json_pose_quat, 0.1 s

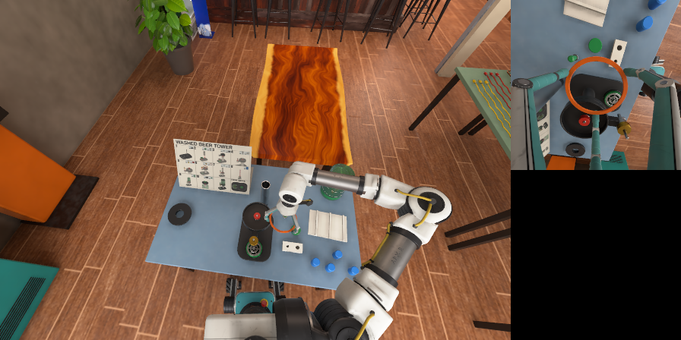R 413 -134 211, 0 0 -100, -89 45 0, 118, tips 0 -66 199, 57 33 200, -56 32 200. Base. Camera 110 -10 1114, 53 0 -85, -2 -100 0
{"arm": {"position": [0.413, -0.134, 0.211], "rotation": [0.002, 0.523, -0.853, 0.000], "gripper": 0.118, "thumb": [0.000, -0.066, 0.199], "index": [0.057, 0.033, 0.200], "middle": [-0.056, 0.032, 0.200]}, "base": [0.000, 0.000, 0.000]}

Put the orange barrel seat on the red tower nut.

{"arm": {"position": [0.425, -0.075, 0.211], "rotation": [0.001, 0.523, -0.852, -0.002], "gripper": 0.103, "thumb": [0.000, -0.058, 0.200], "index": [0.049, 0.027, 0.200], "middle": [-0.048, 0.027, 0.200]}}
